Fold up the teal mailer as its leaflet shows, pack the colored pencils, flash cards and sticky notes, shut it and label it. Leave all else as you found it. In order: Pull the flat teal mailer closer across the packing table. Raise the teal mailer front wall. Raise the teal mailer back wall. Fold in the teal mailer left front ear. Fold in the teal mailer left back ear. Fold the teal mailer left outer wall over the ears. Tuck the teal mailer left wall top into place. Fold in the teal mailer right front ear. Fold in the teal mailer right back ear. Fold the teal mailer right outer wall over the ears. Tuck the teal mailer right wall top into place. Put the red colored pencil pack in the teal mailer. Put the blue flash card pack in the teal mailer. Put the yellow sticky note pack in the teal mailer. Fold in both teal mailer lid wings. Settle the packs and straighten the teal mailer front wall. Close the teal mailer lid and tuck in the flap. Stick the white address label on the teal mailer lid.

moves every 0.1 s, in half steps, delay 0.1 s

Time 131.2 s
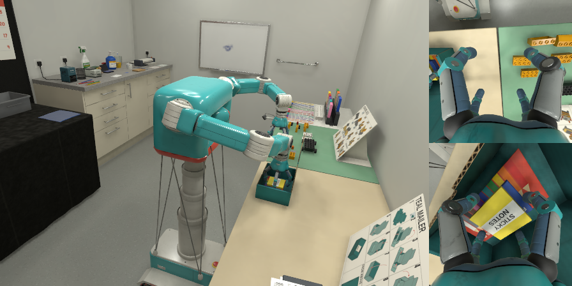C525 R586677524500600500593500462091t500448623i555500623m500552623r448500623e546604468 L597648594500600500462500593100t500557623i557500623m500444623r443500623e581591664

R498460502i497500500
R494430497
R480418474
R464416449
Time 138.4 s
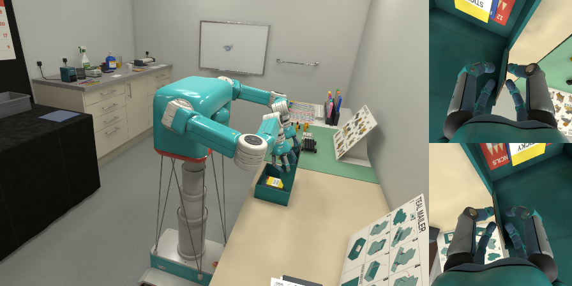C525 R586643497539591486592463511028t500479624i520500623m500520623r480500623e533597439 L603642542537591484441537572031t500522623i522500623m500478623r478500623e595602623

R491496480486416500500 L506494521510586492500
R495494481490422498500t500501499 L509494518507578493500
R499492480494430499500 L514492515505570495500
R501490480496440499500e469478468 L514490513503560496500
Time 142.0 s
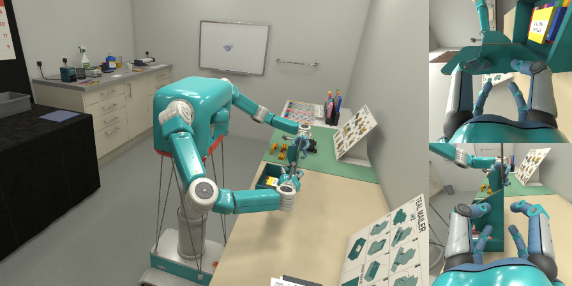C525 R589647489537514592560572465050t500469623i532500623m500531623r469500623e499631426 L613645545462513409437568536050t500532623i530500622m500469623r468500623e579632642

R514498539t500499501 L482498462i503500501
R514498537 L482498462
R511496530 L485498469
R508496524 L488498478i502500501
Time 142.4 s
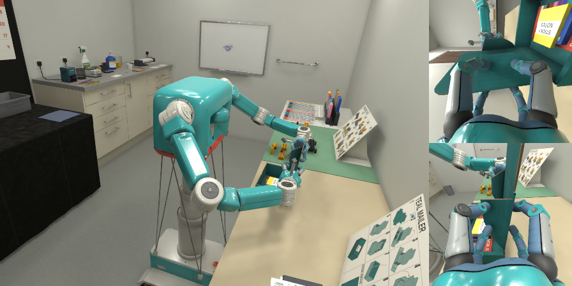C525 R592647496537514592560572465051t500468623i532500623m500532623r468500623e503633429 L609645537462513409437568537050t500532623i532500623m500468623r468500623e579634638

R504498515 L494496489
L497496495
hold
L498498500
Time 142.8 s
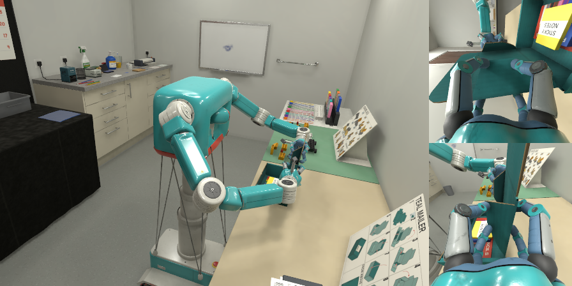C525 R593647498537514592560572465051t500467624i532500623m500532623r468500623e504633430 L609645535462513409436568536050t500532623i533500623m500468623r468500623e579634637

Rt500505500m500496500r504500500 Lt500497500m500504500r504500500
R502496500t500513500m500488500r512500500 L500498498t500489500m500512500r512500500
R506496501 L503498496t500489500m500503500
R508498503t500514499m500497500r512500500 L503498492t500489500i499500500m500498500r512500500
R508498503t500503499i499500500m500497499r505500500 L503498492t500498499i494500499m500505498r503500499
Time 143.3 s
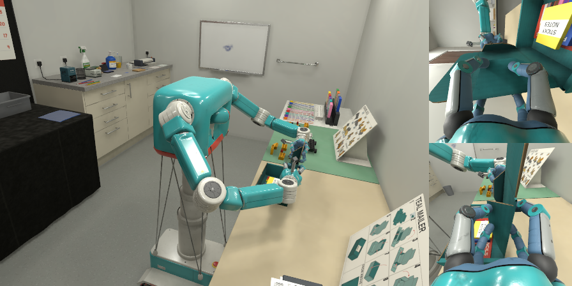C525 R594647498538514592560572465035t500477624i532500623m500525624r477500623e505633430 L609645535462513409436568536039t500525624i534500624m500472624r476500624e579634636

Rt500504497i492500498m500491496r505500497 L501496494t500495497i488500497m500512496r508500496
R504498503t500506496i486500496m500484493r509500494 L499496496t500492495i483500494m500519493r514500492
Rt500506497i488500497m500486495r508501495 L498496498i485500495m500515494
Rt500506498i492500498r507501497 Lt500491496i488500496m500512496r513500494
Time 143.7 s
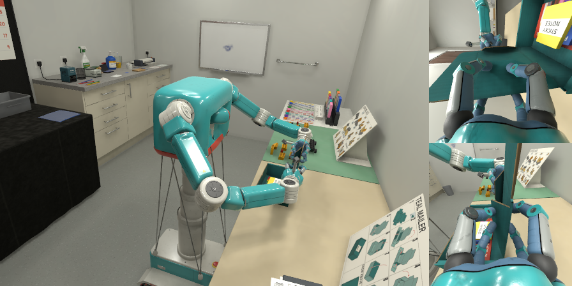C525 R595647499537514592560572465023t500482621i524500621m500519621r483500621e506633431 L610645534462513409437568536024t500519621i523500621m500482620r482500620e580634635

Ri496500499m500493498r505501499 Lt500493498m500506499r508501497
Rt500504499i497500499m500494498r505501499 Li495501499r506501499
Rt500505499i497500499m500493498r505501498 Lt500495499i496501500m500504500r506501499
Ri497500499m500493497r506501498 Lt500495498i496501499m500505499r507501498
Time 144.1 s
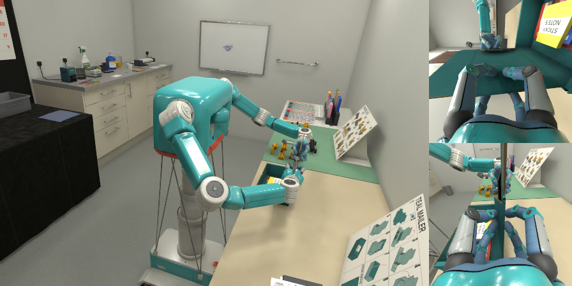C525 R595647499537514592560572465017t500485621i518500620m500515621r487500620e506633431 L610645534462513409436568536013t500514619i516500619m500488619r488500619e580634635

Rt500505499i496500500m500492497r506501498 Lt500494498i496502499m499505498r507502497
Rt500505498i496500499m500491496r506501498 Lt500494498i495502499m499505498r507502497
Rt500505498i496500499m500490496r506501498 Lt500497500i500502501m499500501r502502500
Rt500503498i498500499m500493497r504501498 Lt500498499i500502500m499500500r502502499
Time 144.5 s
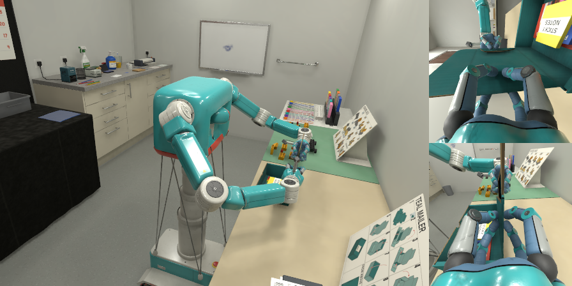C525 R595647499538514592560572465012t500489621i514500619m500513621r489500620e506633431 L610645534462513409436568536011t500513621i515500620m500488620r489500620e580634635

R496496499t500501500i499500500m500498499r501500499 Lt500499500r501501500
R494496499t500499500i502500500m500501500r499500500 L497498504t500501499i500500499m500500499r500500499
R493496493t500498500i503500500m500502500r498500500 L500496510t500500499
R491496482 L505496519
R484496465 L512494535e501488520
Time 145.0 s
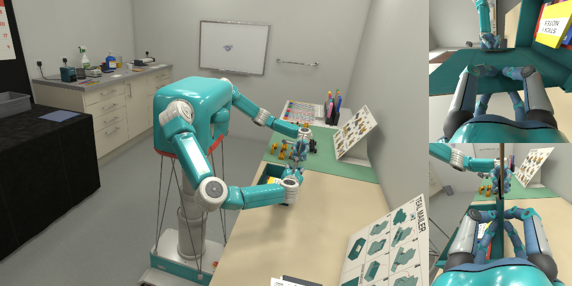C525 R594647497538514592560572465017t500486621i517500619m500517622r488500620e504633430 L610645535462513409436568537014t500514620i516500620m500487620r487500620e580634636

R478494452 L518492550500500498500
R478484453498500502500 L518484550502500498500m500502499r502500499
R480472464493500503500t500497501i501500502m500500501r497500501e481466466 L513472541507500497500r503500499
R484440475481500507500t500495502i501500503m500502501r495500502 L507436530520502491500t500498499
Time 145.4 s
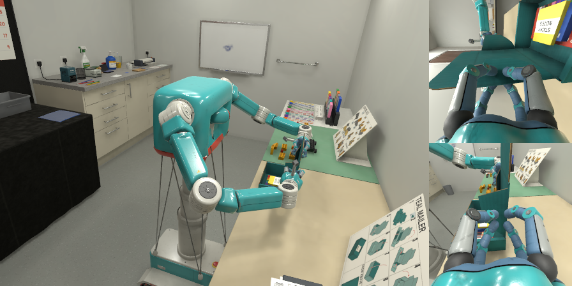C525 R590645488538515591559572463017t500486621i518500619m500516621r487500620e499628424 L614644544462515409437568538014t500514620i516500620m500487620r487500620e580630642

R488410486465498512500t500495502m500503502r494500503 L503406519533502485500m500502499
R496400499459496515500t500496501i501500502m500503501 L501398504538502482500i498500499m500502499r503500498
R505412509461498516500r497500501 L502410490537502484500m500503499r504500498e537400498
R514428513465498512500i501500501 L503424480533502485500e536406480
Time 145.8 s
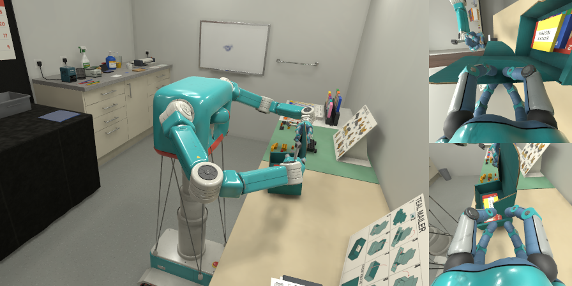C525 R589627486534541585554566447025t500481623i519500622m500519623r482500623e504604416 L615626547464541416445564554013t500514620i517500620m500488620r487500620e588609646

R518442513470498511500 L504440476529500487500i497500499r505500498
R512466510483500507500 L501466484517500493500t500497499
hold
R498498502 Lr504500498
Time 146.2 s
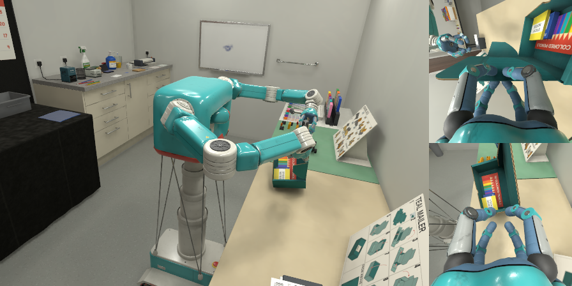C525 R592618487530557576549559436026t500480623i520500623m500520623r481500623e510593418 L615617544467557425450557565012t500514620i517500620m500489620r488500620e592599642

Lt500497498i496500498
Lr505500497
hold
R497498504 L498494500
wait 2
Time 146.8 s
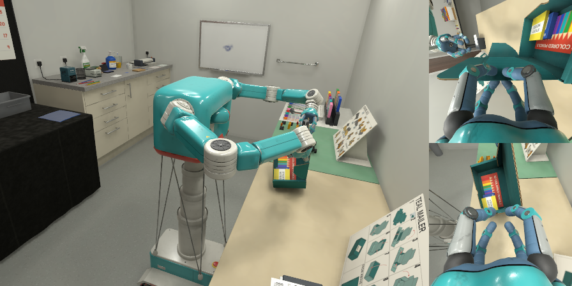C525 R592618488530557576550559436026t500480623i520500623m500520623r480500623e510593418 L615617543467557425450557565012t500514620i516500620m500489620r488500620e592599642

Li495500497
hold
hold
Lm500500498
Lt500499499i497500498m500499499r504500497
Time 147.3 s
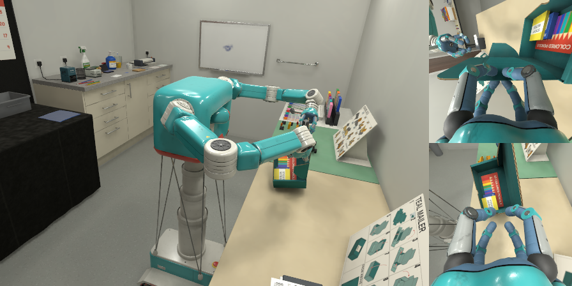C525 R592618488530557576550559436026t500480623i520500623m500520623r480500623e510593418 L615616543467557425450557565012t500514620i516500619m500488619r488500620e592599642

Lm500499499r503500497
Lt500500499i498500498
Lm500499500
Li499500499
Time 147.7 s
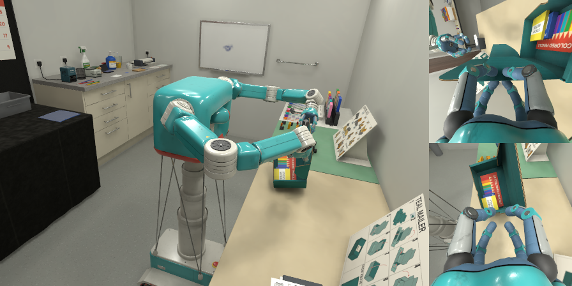C525 R592618488530557576550559436026t500480623i520500623m500520623r480500623e510593418 L615616543467557425450557565014t500515620i516500618m500487619r487500619e592599642

hold
hold
Lt500505503i506500504m500494504r496500503
Lt500501501i500500502m500500501r501500501
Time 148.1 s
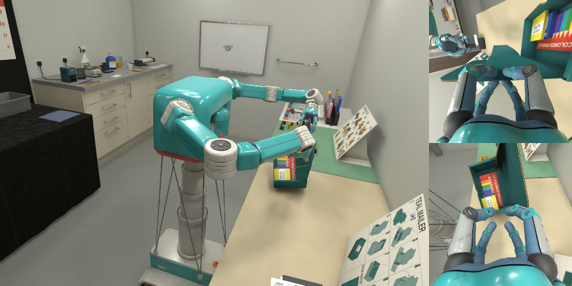C525 R592618488530557576550559436026t500480623i520500623m500520623r480500623e510593418 L615616543467557425450557565017t500516620i516500619m500486619r487500619e592599642

Lt500496498i493500498m500507497r507500497
Lt500497499i496500499m500505498r505500498
Lt500499500i498500499m500502499r502500499
L498498500t500501501
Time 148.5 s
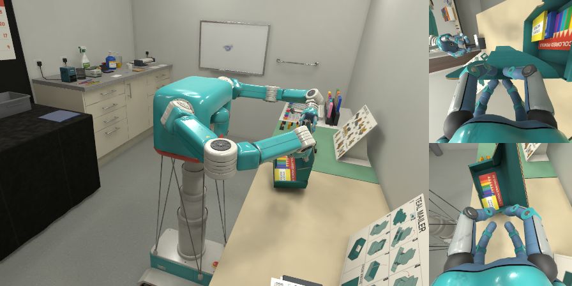C525 R592618488530557576550559436026t500480623i520500623m500520623r480500623e510593418 L615616544467557425450557565016t500515620i516500620m500486620r487500620e592599642

hold
hold
hold
Lt500501500i501500500m500500501r500500501
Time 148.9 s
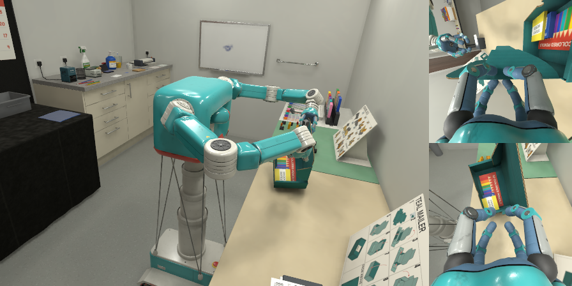C525 R592618488530557576550559436026t500480623i520500623m500520623r480500623e510593418 L616616543467557425450557565017t500516621i517500620m500486620r486500620e592599642

L500498502t500502501i502500501m500499501
L506504511498500502500r499500500
L515512521493498503500t500502501i502500501m500499500r499500500
L523522532489496504500i502500501m500499500
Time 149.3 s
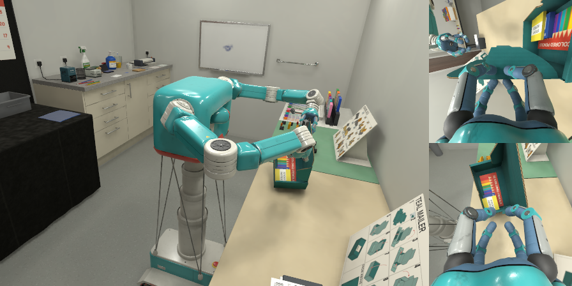C525 R592618488530557576550559436026t500480623i520500623m500520623r480500623e510593418 L617618546467555423449558564020t500517622i518500621m500484621r485500621e591601643

L527530541487496504500t500499500i500500501m500501500r501500500
L531538544487498506500t500502502i502500503m500496502r495500502
L533544542485498505500m500495502
L530542536485496504500t500503501i502500502m500495502
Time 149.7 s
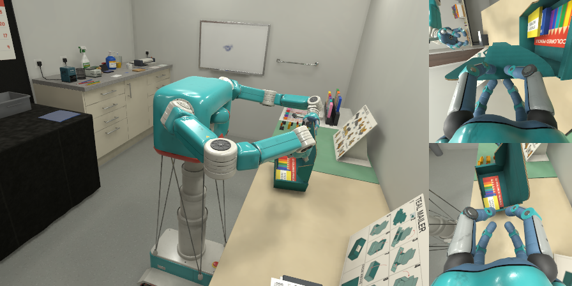C525 R592618488530557576550559436026t500480623i520500623m500520623r480500623e510593418 L624625554466546418446561557023t500518623i519500622m500482622r483500622e589606646

L517522519t500501500m500498501
R496496501
hold
hold
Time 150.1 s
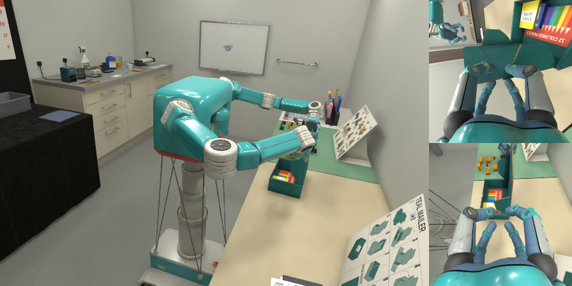C525 R592618488530557576550559436026t500480623i520500623m500520623r480500623e510593418 L628629557467542415444564553028t500520623i521500624m500479624r479500623e587611646

hold
hold
hold
hold
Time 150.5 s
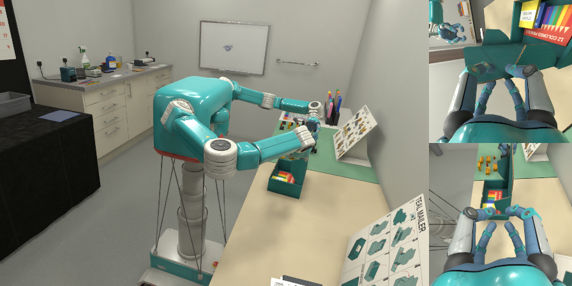C525 R592618488530557576550559436026t500480623i520500623m500520623r480500623e510593418 L628629557467542415444564553027t500520623i521500624m500479624r479500623e587611646

R487508514488488488500 L503488519
R477520526474476475500 L508482534
R469528537465468468500 L507480542
R464532543461460465500 L497482542502500498500
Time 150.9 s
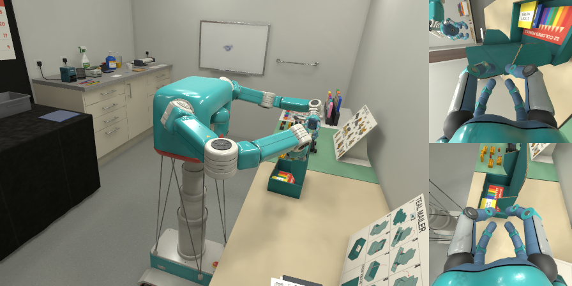C525 R588623493528565571567539437026t500480623i520500623m500520623r480500623e511592418 L629627563467542415444564553028t500520623i521500624m500479624r479500623e586610649

R464536544459456467500 L464488544520502491500
R465540547459454467500 L428492542539502484500
R467540549461452469500 L416496526548502480500
R472540546466454474500 L418508502550504480500e491440529
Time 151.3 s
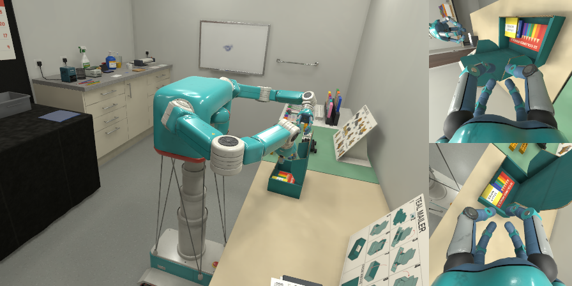C525 R580632503523579557591503459026t500480623i520500623m500520623r480500623e516591422 L617626571472565429451554568027t500520623i521500624m500479624r479500623e582600661

R482542546469458478500 L426526469548504480500e514454488
R490546547472462483500 L433542442548504480500e535474451
R493550552474462485500 L445550432544504483500
R497552550476464486500 L463552435535502486500
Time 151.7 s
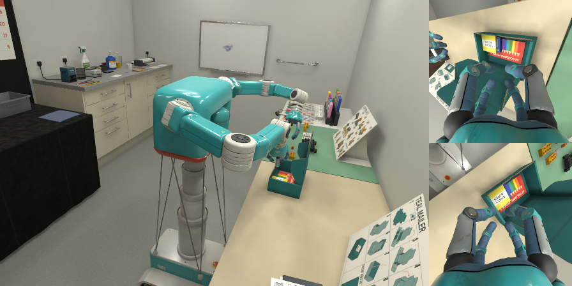C525 R578643513519587546598484491026t500480623i520500623m500520623r480500623e526593430 L603636562482589457460533585027t500520623i521500624m500479624r479500623e588594653

R501550553478464488500e548506553 L476560439526502490500
R501550551479468490500 L483566444519502493500
R502546547483470491500 L487568449515500495500
R503542541485474493500 L492564454511500496500
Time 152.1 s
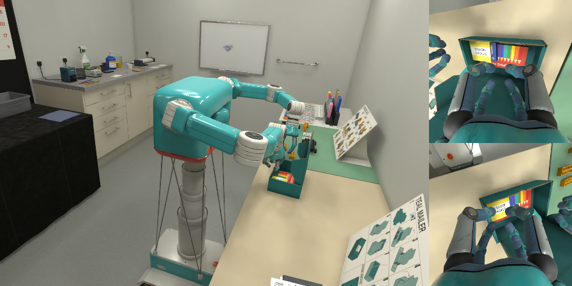C525 R579655524515592536595477519026t500480623i520500623m500520623r480500623e536595442 L599651549488595473462521590027t500520623i521500624m500479624r479500623e594599636

R502532533489480494500 L494554462507502497500
R501522527490484496500 L496542475505500497500
R500512514 L496520487
L497504495
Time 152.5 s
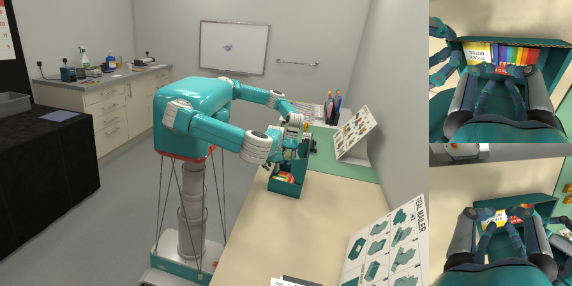C525 R579661529514594531592476532026t500480623i520500623m500520623r480500623e540597449 L598660543489597477463518591027t500520623i521500624m500479624r479500623e594604628

hold
hold
R499508504 L498512498
R503520507 L495528495
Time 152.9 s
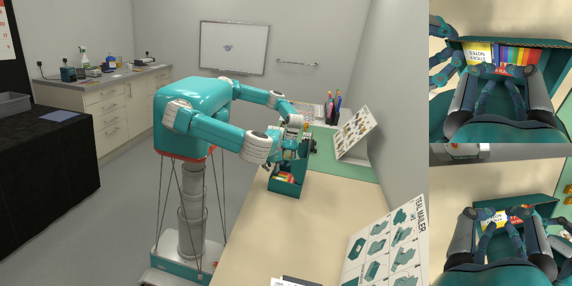C525 R579662529514594531592476532026t500480623i520500623m500520623r480500623e540598450 L598662543490597477463518591027t500520623i521500624m500479624r479500623e594605627

R505530509500498500500 L493540491
R507534509 L494542489
R504530511 L495538491
R503522507 L495528493
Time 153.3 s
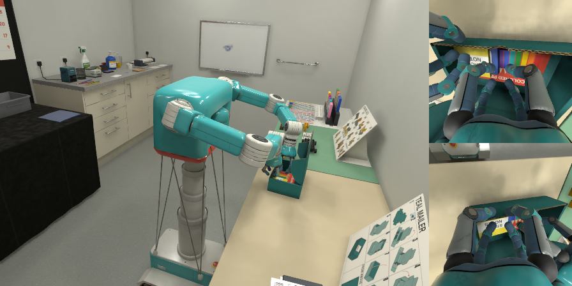C525 R581669531513594531591476533026t500480623i520500623m500520623r480500623e541603453 L597671540489597477463518591027t500520623i521500624m500479624r479500623e593610625

R501510504 L496516497
R500502502
hold
hold
Rt500504500i495500500m500495500r504500500
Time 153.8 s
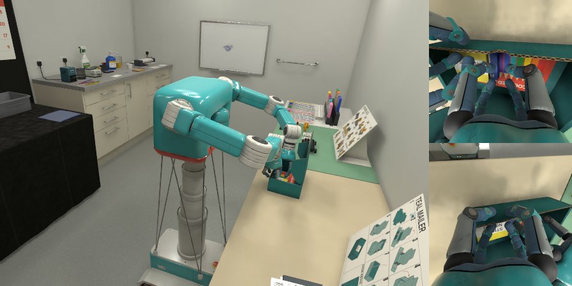C525 R581671532513594531591476533026t500480623i520500623m500520623r480500623e541604453 L597673540489597476462518591027t500520623i521500624m500479624r479500623e593612624

hold
Rt500504500i495500500
Rt500504500i495500500m500495500r504500500
Rt500504500i495500500m500495500r504500500
Rt500504500i495500500m500495500r504500500
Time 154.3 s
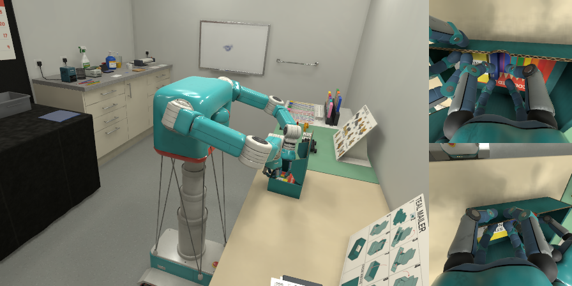C525 R581671532513594531591476533016t500485623i514500623m500514623r485500623e541604453 L597673540490597476462518591027t500520623i521500624m500479624r479500623e593612624

Rt500504500i494500500m500495500r504500500
Rt500504500i496500499m500495499r504500500
Rt500501500i499500499m500495500r505500500
Rt500499500m500499500r505500500
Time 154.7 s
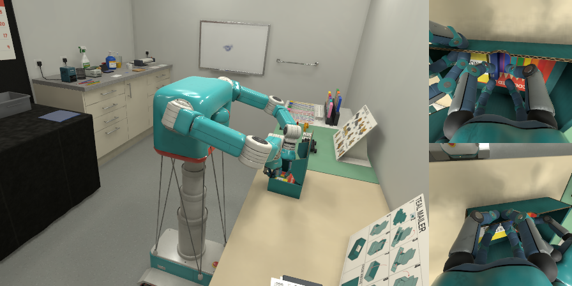C525 R581671532513594531591476533007t500489623i511500624m500510623r489500623e541604453 L597673540490597476462518591027t500520623i521500624m500479624r479500623e593612624

Rr505500500
Rt500503499i496500499m500496498r502500499
Rt500508497i489500495m500489495r508500495
Rt500511494i483500491m500483490r513500491
Rt500511493i482500489m500482489r516500489
Rt500510494i484500490r515500490
Rm500484490
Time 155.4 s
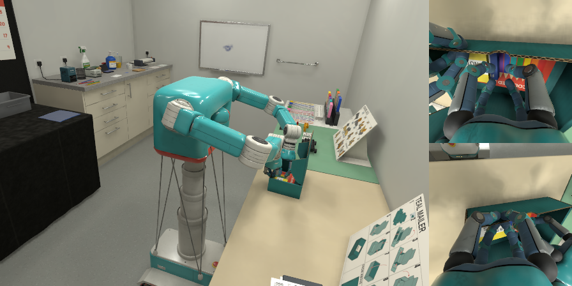C525 R581671532513594531591476533003t500491622i509500623m500507623r493500622e541604453 L597673540490597476462518591027t500520623i521500624m500479624r479500623e593612624

Ri485500491r514500491
hold
hold
hold
R498494500
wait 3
L498500500
L496504499
L494506497
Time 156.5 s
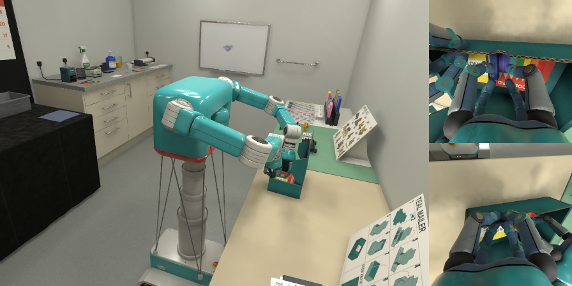C525 R581671531513594531591476533003t500491622i509500623m500507623r493500622e541604453 L597674540489597476462518591027t500520623i521500624m500479624r479500623e592612624

L496506497
L498506500
L498506502
L498506502
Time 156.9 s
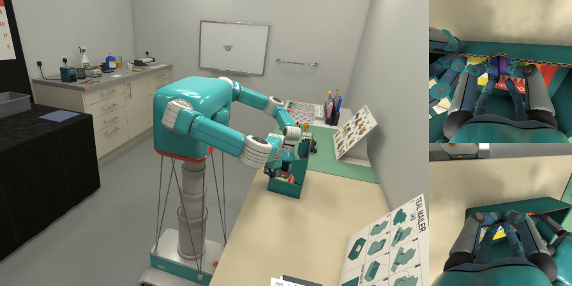C525 R581671531513594531591476533003t500491622i509500623m500507623r493500622e541604453 L596675539489597476462518591027t500520623i521500624m500479624r479500623e592613623

L498504500e500496498
L498504500
R498498500 L498498500i500500499
L498496502m500501500
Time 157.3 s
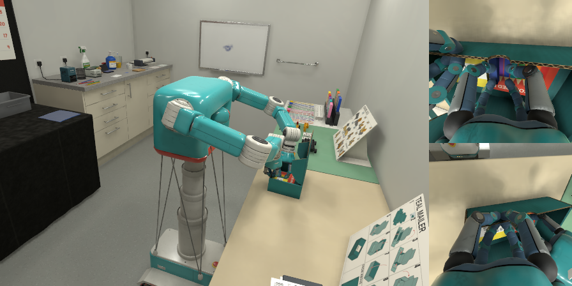C525 R581671531513594531592476533003t500491622i509500623m500507623r493500622e541604453 L596676539489597476462518591027t500520623i521500624m500479624r479500623e592612623

R498496500
Lm500501499
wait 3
L500498500
L500502500
L498504502
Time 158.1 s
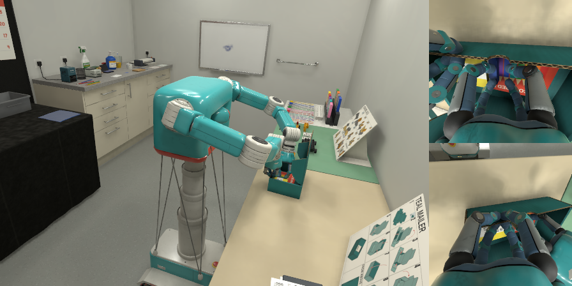C525 R581671531513594531591476533003t500491622i509500623m500507623r493500622e541604453 L597676539490597476462518591026t500520623i520500623m500480623r479500623e592613623

L498506502i500500501m500499501
L500506502
L501504504
L507504505
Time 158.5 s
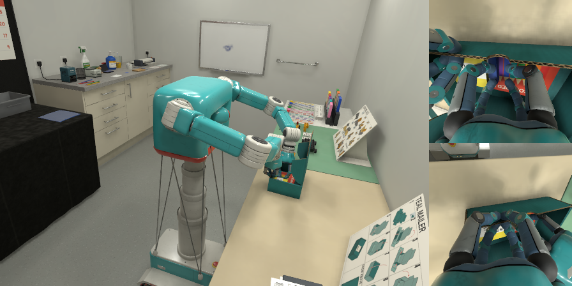C525 R581671531513594531591476533003t500491622i509500623m500507623r493500622e541604453 L597677539489596476463519591026t500520623i521500623m500481623r479500623e592613623

L513506506m500498501
L517506509i498500500
L519504509
L519504509i494500499
